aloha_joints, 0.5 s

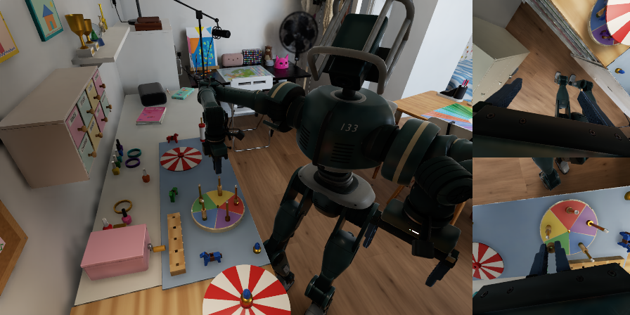R joints 92 76 -85 133 -85 95 81, 322 -284 168, 0 0 -100, 40 92 0, 15. L joints -16 120 30 122 -60 84 -137, 344 303 268, 0 0 -100, 0 -100 0, 110. Torso joints 418. Base. Camera 795 296 744, -57 -58 -58, -71 70 -1
[-0.280, 2.092, 0.532, 2.128, -1.041, 1.475, -2.399, 1.00, 1.606, 1.323, -1.476, 2.322, -1.477, 1.660, 1.417, 0.13, 0.418, 0.000, 0.000, 0.000]

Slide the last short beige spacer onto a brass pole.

[-0.279, 2.092, 0.532, 2.129, -1.040, 1.475, -2.399, 1.00, 1.584, 0.903, -1.475, 2.140, -1.507, 1.652, 1.655, 0.00, 0.418, 0.000, 0.000, 0.000]
